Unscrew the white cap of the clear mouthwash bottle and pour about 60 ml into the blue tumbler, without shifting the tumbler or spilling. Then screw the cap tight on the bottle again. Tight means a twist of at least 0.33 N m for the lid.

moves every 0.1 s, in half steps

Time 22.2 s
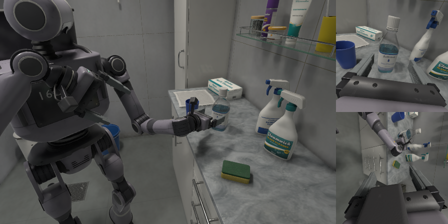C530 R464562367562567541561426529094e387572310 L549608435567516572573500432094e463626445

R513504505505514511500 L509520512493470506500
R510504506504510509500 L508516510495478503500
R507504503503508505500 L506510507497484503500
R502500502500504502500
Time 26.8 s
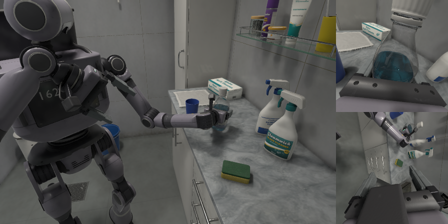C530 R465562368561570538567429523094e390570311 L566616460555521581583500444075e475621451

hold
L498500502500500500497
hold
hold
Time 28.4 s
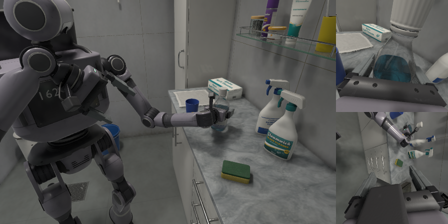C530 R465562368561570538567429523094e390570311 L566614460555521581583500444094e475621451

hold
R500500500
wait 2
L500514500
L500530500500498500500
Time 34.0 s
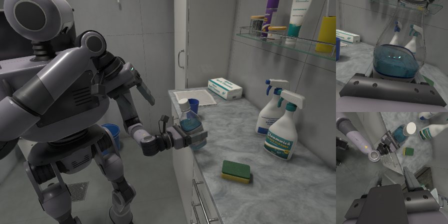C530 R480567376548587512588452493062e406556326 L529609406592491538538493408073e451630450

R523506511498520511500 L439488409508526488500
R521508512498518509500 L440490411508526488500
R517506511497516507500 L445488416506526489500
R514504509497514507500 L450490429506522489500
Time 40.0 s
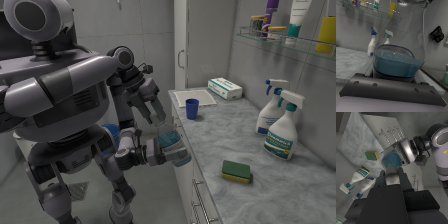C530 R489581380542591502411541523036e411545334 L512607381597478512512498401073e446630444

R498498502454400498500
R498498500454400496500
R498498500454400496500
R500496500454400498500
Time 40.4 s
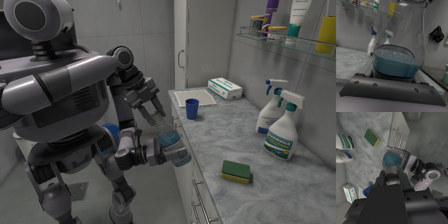C530 R489581380542591502429534438036e410543334 L512607381597478512512497401073e446630444

R500496500454400498500
R498498500454400498500
R498498500456402495500
R498498500462416496500
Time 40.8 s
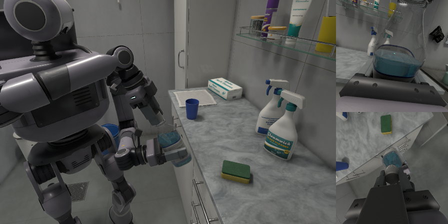C530 R489581380542591503490507401036e410542334 L512607381597478512512497401073e446630444

R500498500469434499500
R498494500482462500500
R496490499
R494492499
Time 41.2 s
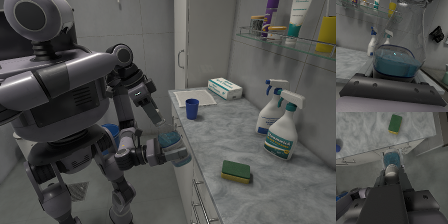C530 R489580380542591502513496401036e409541334 L512607381597478512512497401073e446630444

hold
hold
hold
R494488499
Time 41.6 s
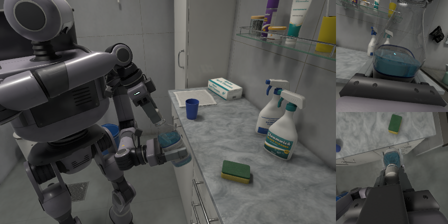C530 R488579380542591502513496401036e409541334 L512607381597478512512497401073e446630444

R487474499
R482460500
R478454501
R480458500
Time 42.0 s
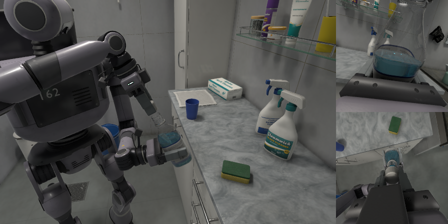C530 R484571380542591502513496401036e407537333 L512607381597478512512497401073e446630444

R485468499
R492484500
hold
R500500500
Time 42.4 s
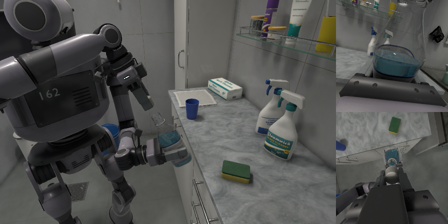C530 R483568380542591502513496401036e406535333 L512607381597478512512497401073e446630444

hold
L500498502
L504498507496500499500
L510500516492500500500
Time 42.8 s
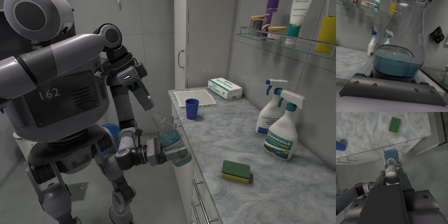C530 R483568380542591502513496401036e406535333 L512607382597478513512496401073e446630445

L518502527488500503500
L524502534484500503500
L527502541480500502500
R498500500 L533502550476500503500
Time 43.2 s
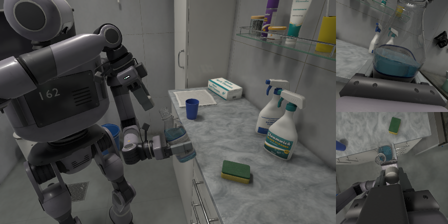C530 R483568380542591502513496401036e406535333 L518608390597482515512483402073e447631449

L538504559470500504500
L543506566468500505500
L549506573466500505500e515500550
L549506575464500506500e515498550
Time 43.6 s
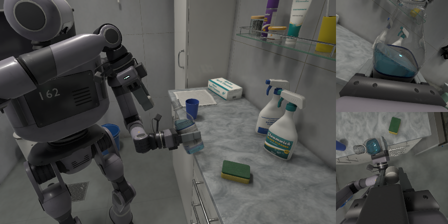C530 R483568380542591502513496401036e406535333 L528609404598490518513461409073e450632459

L550506577462498506500
L550508577462498506500
L551506575462500506500
L551506575462500506500
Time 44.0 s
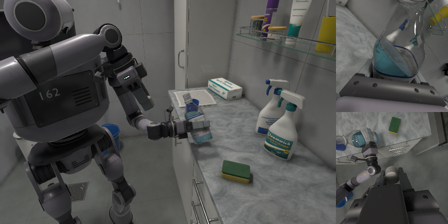C530 R483568380542591502513496401036e406535333 L539611420598500520515438423073e451631469

L549506575462500504500
L547506574464500504500
L544506570464500504500
L536504562464500502500
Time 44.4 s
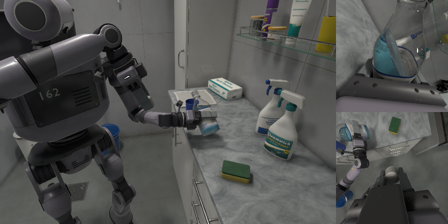C530 R483568380542591502513496401036e406535333 L549613436598508518518420443073e452629478

L520504547465500498500
L510502535468500495500
L501502524474500491500
L498498517477498491500
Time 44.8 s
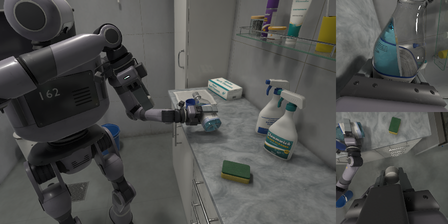C530 R483568380542591502513496401036e406535333 L551614442598508516513409462073e448629483

L494498510482498494500
L495496507485500495500
L495496507489500496500e493498508
L497492505491500498500
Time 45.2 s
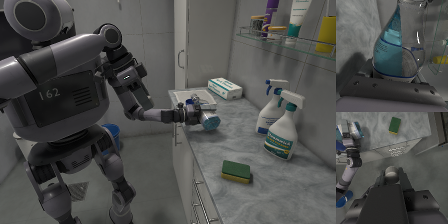C530 R483568380542591502513496401036e406535333 L551613444599506516510405472073e445629483

hold
hold
hold
hold
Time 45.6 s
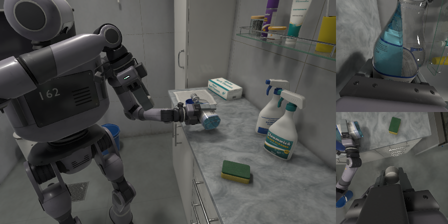C530 R483568380542591502513496401036e406535333 L551613444599506515510404473073e445629483

hold
hold
hold
hold
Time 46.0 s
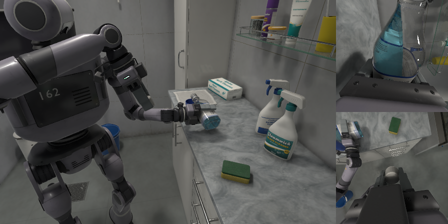C530 R483568380542591502513496401036e406535333 L551613444599506515510404473073e445629483

hold
hold
hold
hold
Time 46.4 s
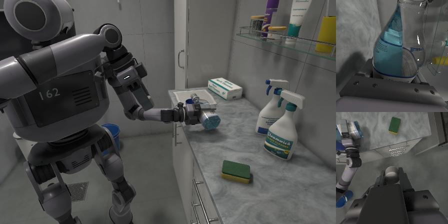C530 R483568380542591502513496401036e406535333 L551613444599506515510404473073e445629483

L500496500498500498500
L500494500495500497500
L500490498493500497500
L500488498493500497500
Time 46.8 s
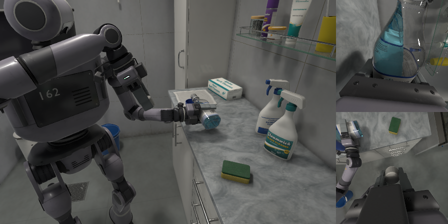C530 R483568380542591502513496401036e406535333 L551612444599505515509403476073e445629483

L500486498491500496500
L500486498489500496500
L500484498489500496500
L500486498491500496500
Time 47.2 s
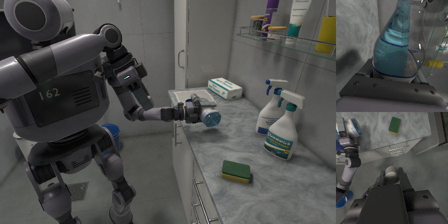C530 R483568380542591502513496401036e406535333 L551609443599503515506402484073e445629482

L500490500493500497500
L500494500496500499500
hold
hold
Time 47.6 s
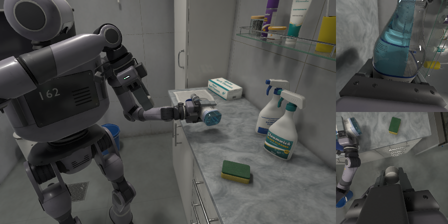C530 R483568380542591502513496401036e406535333 L551609443599503515505401486073e445629481

hold
hold
hold
hold
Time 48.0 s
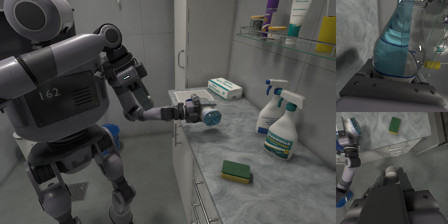C530 R483568380542591502513496401036e406535333 L551609443599503515505401486073e445629481

hold
hold
hold
hold
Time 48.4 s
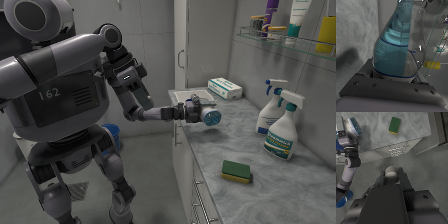C530 R483568380542591502513496401036e406535333 L551609443599503515505401486073e445629481

hold
hold
hold
hold
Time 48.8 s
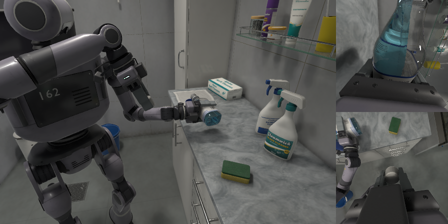C530 R483568380542591502513496401036e406535333 L551609443599503515505401486073e445629481

hold
hold
hold
hold
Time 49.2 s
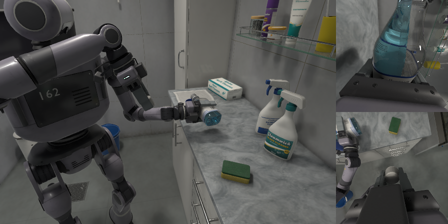C530 R483568380542591502513496401036e406535333 L551609443599503515505401486073e445629481

hold
L498496500498500498500
hold
L500502500505500503500
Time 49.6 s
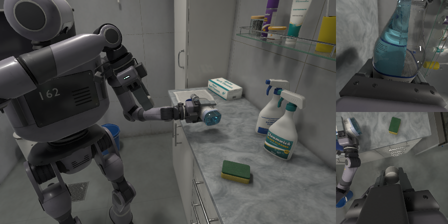C530 R483568380542591502513496401036e406535333 L551608443599502515504401487073e445630481

L500512502513500505500
L498520502520500508500
L497526503524500509500
L497526505529500510500
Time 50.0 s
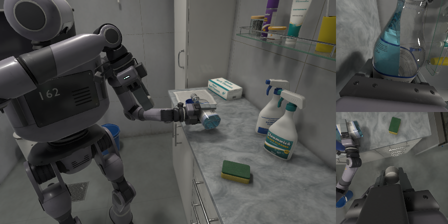C530 R483568380542591502513496401036e406535333 L550613444599506515510405472073e445629483

L497520505529500512500
L500506498531500512500
L499492486533500511500
L494484471535500509500
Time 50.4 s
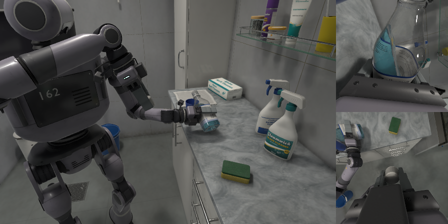C530 R483568380542591502513496401036e406535333 L550614443598510518518415450073e448628485

L482484457534500505500
L469486441535500501500
L458488431536500496500
L453488424536500494500
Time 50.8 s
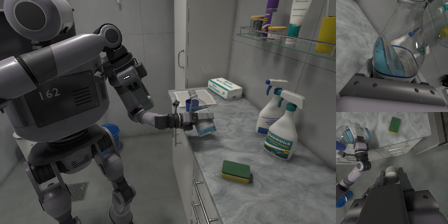C530 R483568380542591502513496401036e406535333 L544612432598506520518429432073e451629478

L450490421536500494500
L449490419536500494500
L450490421536500494500
L449488419536502494500
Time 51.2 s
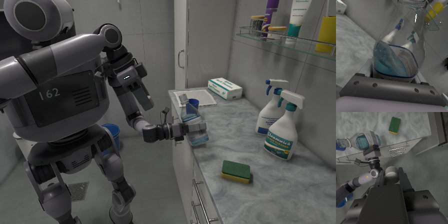C530 R483568380542591502513496401036e406535333 L532610413598495520515452414073e451631467

L449488419536502494500
L449488419535500492500
L450490421535500492500
L452490422534502495500e499498451
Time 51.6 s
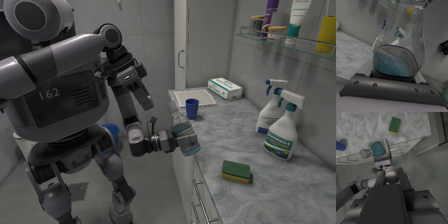C530 R483568380542591502513496401036e406535333 L521608396597485517513476404073e449632456

L455490426532502495500
L462492437528500496500
L468492450521500495500
L478494464516500497500
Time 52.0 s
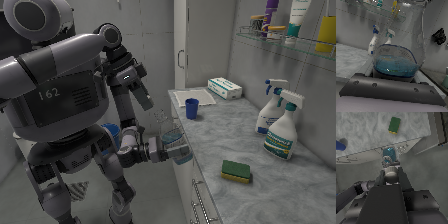C530 R483568380542591502513496401036e406535333 L513607384597478514513493401073e448631446

L484496475510502498500
L493498487506502499500
hold
hold
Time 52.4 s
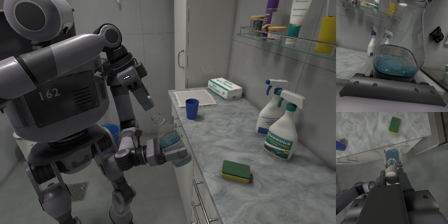C530 R483568380542591502513496401036e406535333 L512607381597477512512497401073e448630444

hold
hold
hold
hold
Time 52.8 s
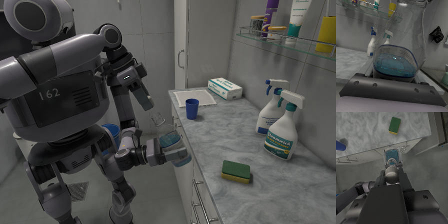C530 R483568380542591502513496401036e406535333 L512607381597477512512497401073e448630445

hold
hold
hold
R506510499
